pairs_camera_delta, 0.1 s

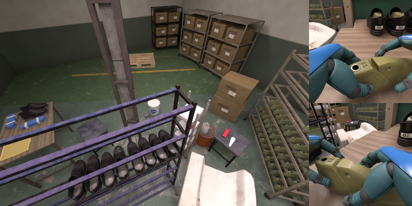R -201 1400 436, -30 4 95, 90 -31 30, 75, tips 15 2 124, 22 90 125, 4 93 125. L -227 1355 473, 27 95 13, -91 30 -28, 44, tips 16 -18 124, 21 -76 125, 3 -78 125. Base. Camera 1352, -2 -73 -68

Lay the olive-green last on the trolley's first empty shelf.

R: position x=+0 y=+5 z=+4 rotation rx=+5.2 ry=-1.8 rz=+1.6 grip=-5 thumb thumb_x=+0 thumb_y=+3 thumb_z=+0 index index_x=+0 index_y=+0 index_z=+0 middle middle_x=+0 middle_y=-3 middle_z=+0 | L: position x=+1 y=+0 z=+2 rotation rx=+0.1 ry=-0.2 rz=+0.0 grip=-15 thumb thumb_x=+3 thumb_y=-40 thumb_z=-13 index index_x=+0 index_y=+27 index_z=-8 middle middle_x=+0 middle_y=+14 middle_z=-4
